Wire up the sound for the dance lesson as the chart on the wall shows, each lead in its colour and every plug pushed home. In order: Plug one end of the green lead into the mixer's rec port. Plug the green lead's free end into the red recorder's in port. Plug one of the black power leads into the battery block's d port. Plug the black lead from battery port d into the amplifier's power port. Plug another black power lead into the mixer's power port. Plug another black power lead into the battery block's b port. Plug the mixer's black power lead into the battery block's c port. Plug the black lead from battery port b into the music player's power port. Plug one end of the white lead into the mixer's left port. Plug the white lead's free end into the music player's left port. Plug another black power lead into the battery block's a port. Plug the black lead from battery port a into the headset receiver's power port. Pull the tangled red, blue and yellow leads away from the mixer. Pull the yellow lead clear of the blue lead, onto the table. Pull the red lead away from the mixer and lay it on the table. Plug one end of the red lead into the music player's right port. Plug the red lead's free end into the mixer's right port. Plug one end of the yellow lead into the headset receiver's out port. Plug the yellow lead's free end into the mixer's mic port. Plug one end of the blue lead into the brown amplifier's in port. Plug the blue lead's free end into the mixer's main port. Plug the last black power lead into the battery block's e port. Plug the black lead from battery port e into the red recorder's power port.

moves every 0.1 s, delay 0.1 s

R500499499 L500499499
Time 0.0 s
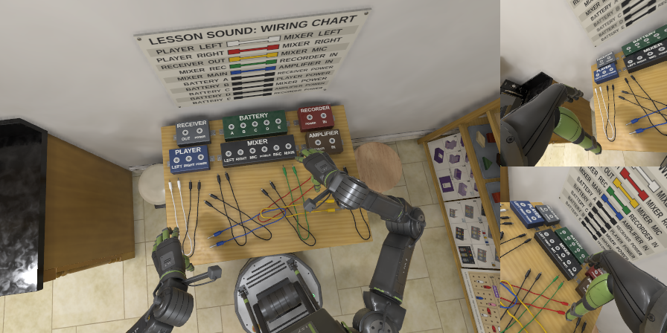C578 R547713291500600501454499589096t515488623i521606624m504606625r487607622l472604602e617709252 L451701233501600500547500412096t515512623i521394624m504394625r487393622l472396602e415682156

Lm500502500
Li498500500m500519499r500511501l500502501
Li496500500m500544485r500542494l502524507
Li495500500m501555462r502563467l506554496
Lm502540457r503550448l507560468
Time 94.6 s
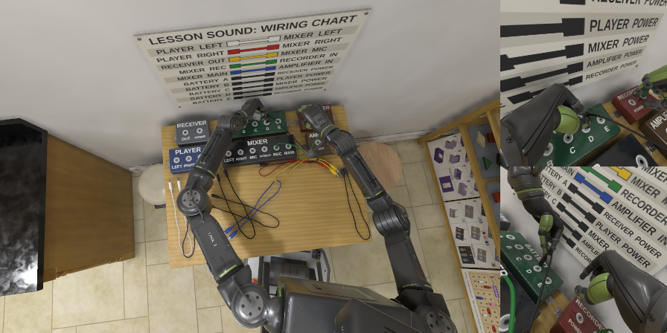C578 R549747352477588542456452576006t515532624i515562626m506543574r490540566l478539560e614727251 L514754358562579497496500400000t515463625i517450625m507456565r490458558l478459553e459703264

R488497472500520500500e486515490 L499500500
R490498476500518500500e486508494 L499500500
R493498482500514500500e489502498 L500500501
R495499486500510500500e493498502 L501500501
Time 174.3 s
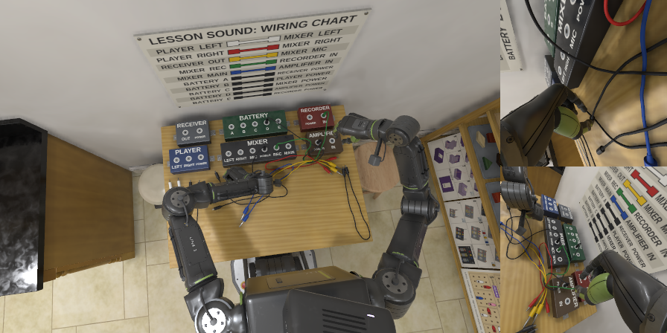C578 R577720321500600500415500553006t515532624i516562626m506544574r490540566l479539560e633717263 L478775290446574460532475409007t515469624i516437625m506456575r490460566l478461559e447700263

L499508497500501500500
L500505497
L500502498
hold
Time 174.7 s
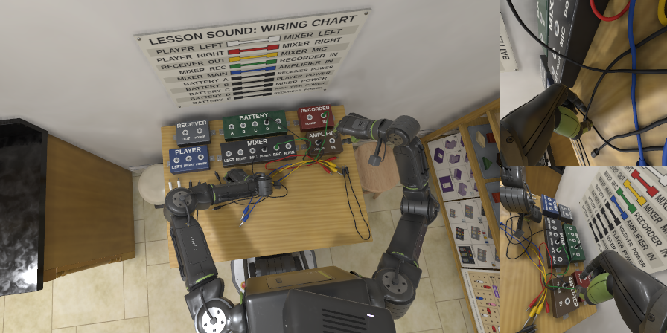C578 R577720321500600500415500553006t515532624i516562626m506544574r490540566l479539560e633717263 L479779289445574461532475409007t515469624i515437625m506456575r490460566l478461559e447702262

Lt500496500i500503500
hold
Li500504500
Lt500497500i501504500
Lt500497500
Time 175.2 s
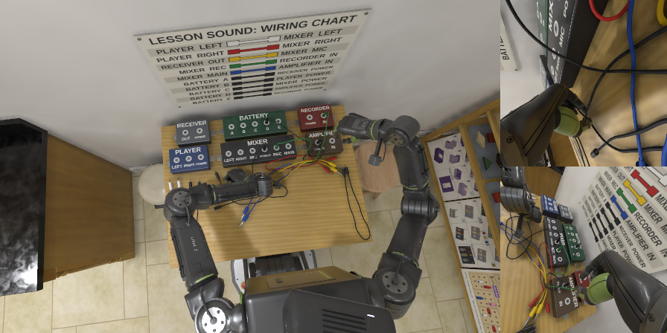C578 R577720321500600500415500553006t515532624i516562626m506544574r490540566l479539560e633717263 L479779289446574461532475409002t515466624i516440625m506457575r490460566l478461559e448703262

Lt500497500i501504500
Lt500497500i500504500
Lt500497500i500504500
Lt499496500i500504500
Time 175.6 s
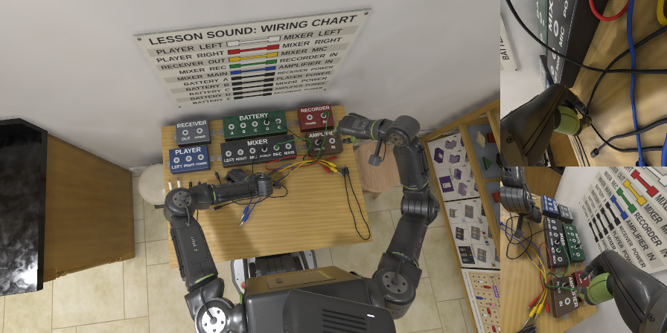C578 R577720321500600500415500553006t515532624i516562626m506544574r490540566l479539560e633717263 L479779289446574461532475409000t515463624i517444625m506457575r490460566l478461559e447703262

Lt500497499i500503499m500500499
Lt501492497i502509497m500500497r500500497l501500498
Lt500493498i501508498
Lt500493498i501507498m500500497r500500497l501500497
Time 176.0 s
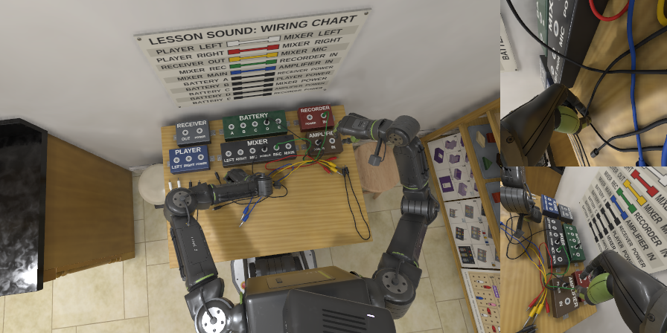C578 R577720321500600500415500553006t515532624i516562626m506544574r490540566l479539560e633717263 L479779289446574461532475409000t515462624i516446626m506456573r490460565l478461559e447703262

Lm500500497r500500497
Lt501492498i501507497m500500497r500500497l500500498
Lm500500497r500500497l500500498
Lt501492498m500500497l500499498
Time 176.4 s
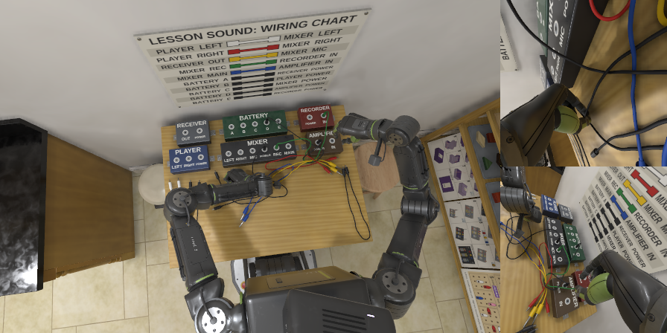C578 R577720321500600500415500553006t515532624i516562626m506544574r490540566l479539560e633717263 L478779289446574461532475409000t515461624i516446626m506456569r490460561l479461556e447703262

Lt501492497i502509497m500500497r500499498l500499498
L499497499t501491497i502510497m500500497
L499495500r500499498l500499498
L499493501m500499498
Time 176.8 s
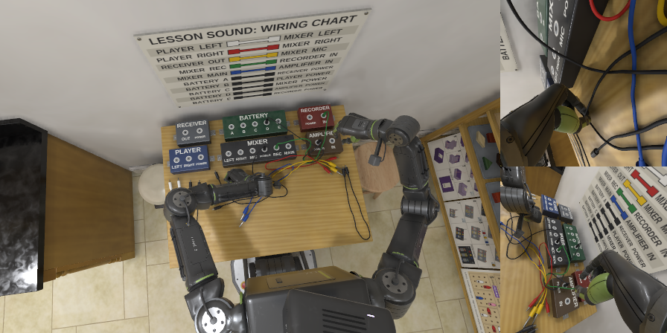C578 R577720321500600500415500553006t515532624i516562626m506544574r490540566l479539560e633717263 L478779289446574461532475409000t515461624i517446626m507456566r490459559l479460553e447702262

L499492501t501493498i501507497r499499498
L499490501
L498489501m500500501r499499500
L498489501
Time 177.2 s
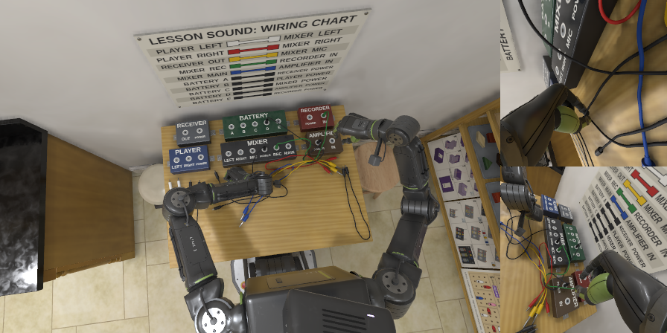C578 R577720321500600500415500553006t515532624i516562626m506544574r490540566l479539560e633717263 L478776290446574461532475409000t515461624i517446626m506455564r490458557l478459552e447701262

L499490502
L499493501
hold
hold
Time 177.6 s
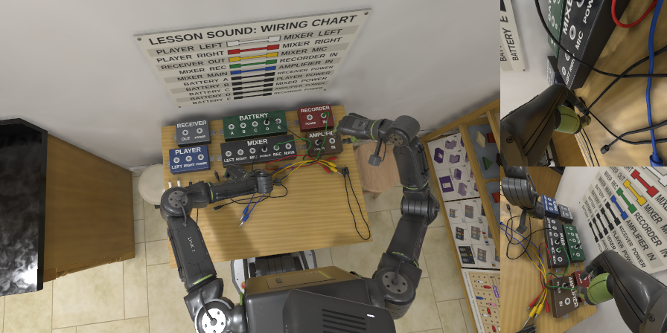C578 R577720321500600500415500553006t515532624i516562626m506544574r490540566l479539560e633717263 L478772291446574461532475408000t515460624i517446626m506455565r490458557l478459552e446699263

hold
R498497500 L500496499
R496496501501501501500 L500492499
R494497501 L499488500
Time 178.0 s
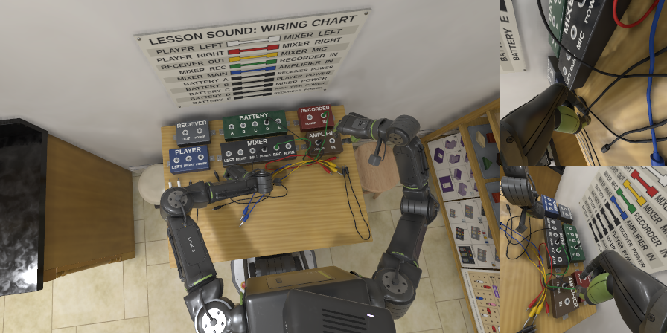C578 R577719322499600500415499553006t515532624i516562626m506544574r490540566l479539560e632717263 L478771291446574461532475409000t515460624i517446626m506455565r490458557l478459552e446698263

R493498502501501501500 L499486500500501500500e500489502
R493499503501501502500 L500481503500502501500e502480504
R492500504501501502500 L501475506500504502500e504474505
R491501504502502502500 L503469512501507504500e509475506
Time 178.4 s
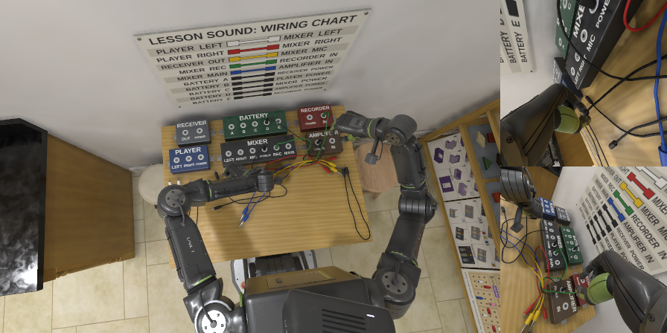C578 R574719323497600502416497555006t515532624i516562626m506544574r490540566l479539560e631718264 L478764292444574462530475408000t515460624i517446626m506455565r490458557l478459552e446693263

R491501504502502502500 L505466518501510507500e511476506
R490501505502502502500 L507466525502514509500e517478507
R489502506502502502500 L509470530502518510500e517480506
R488503506502502503500 L509476534503520511500t501493498i501509497l500500501
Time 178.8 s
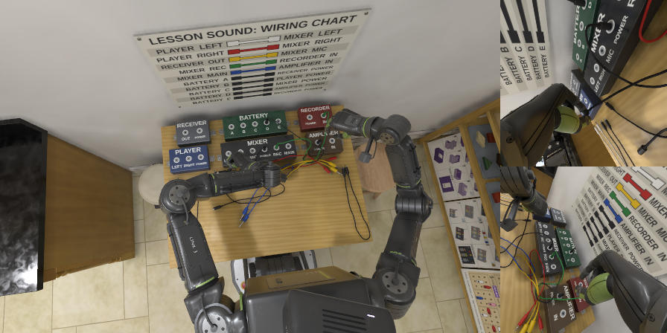C578 R570720326494600504418493557006t515532624i516562626m506544574r490540566l479539560e629719265 L481749302431567475515480403000t515460624i517446626m506455565r490458557l478459552e450682266

R488504506502502503500 L509480535505521512500t501491497i501510497
R487504507502503503500 L509484536506522512500t501490497i501512496m500500499r500499499l500499500
R485504508503503503500 L509487536506522511500t501489496i501513495l501499499
R485504508503502503500 L509490535507522510500t502487495i502514494m500500498e505499501
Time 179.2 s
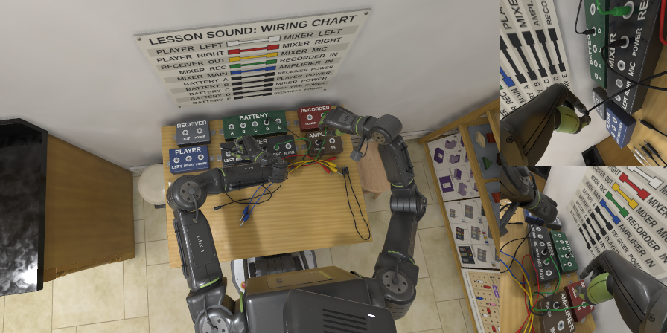C578 R565722330490599507421487560006t515532624i516562626m506544574r490540566l479539560e626721265 L484741319416554503487486402000t514460624i516447626m507455564r490457557l478458552e458676268

R485504508503502504500 L508492536509522509500t502485495i503515494r500500499e500510501
R485505508503503504500 L508496535509522509500t502486495l500500499e494519500
R485505508503503503500 L507497535510522508500e491521499
R485506508503503503500 L506499533510521507500e488522498
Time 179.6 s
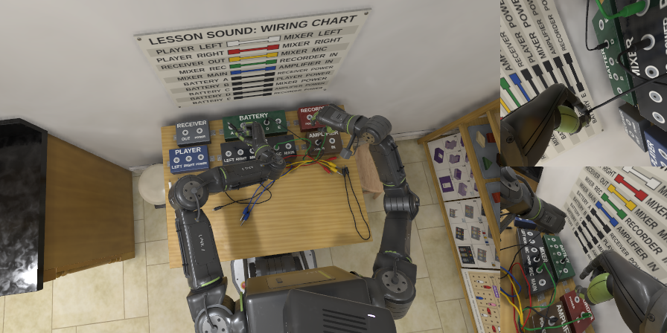C578 R558725334485598512424481562006t515532624i516562626m506544574r490540566l479539560e622724266 L488738337415539537458493410000t515459624i518448625m507455563r490457556l478458551e458679268

R485506508503503503500e494506501 L505499531510519506500e489518497
R485506507503503503500e489507500 L503500525508516505500
R486504508503503503500 L502499518505512502500m500499500
R486507508503502503500 L498498509500505497500
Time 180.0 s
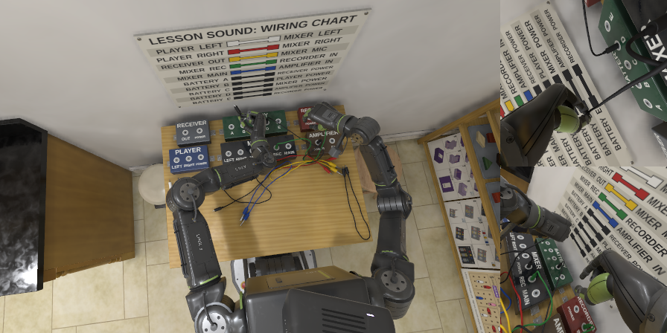C578 R552728339481597517428475564006t515532624i516562626m506544574r490540566l479539560e618727266 L491736351425525561437498423000t516459624i518448625m507455563r490457556l478458551e455685268

R486507508503502503500 L493494502495499492500t500489496i500512495
R486506507503503503500 L489492499490495487500t500493498i499507498
R486506507503503503500 L487493498487493484500t500495498i500506498m500501501l500500501
R485507507503503503500 L486495497485491480500r500500501l501501501
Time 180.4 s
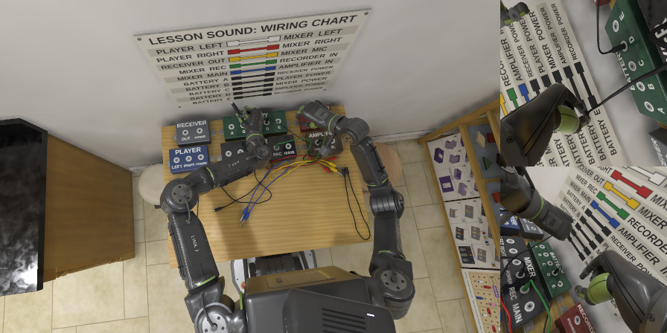C578 R546731343477595521431469566006t515532624i516562626m506544574r490540566l479539560e613730266 L488735352428541556438500421000t514460624i517448626m507455563r490457556l478458551e451683266

R485508508503503503500 L487496496483489475500t501493498m500501502
R486508508504503503500 L490497495483489473500t501491497i501508497m500500501
R487508507504502503500 L492499495483489472500t501492498i501507498
R486507507503502503500 L495501496484489471500t501493498e490503495
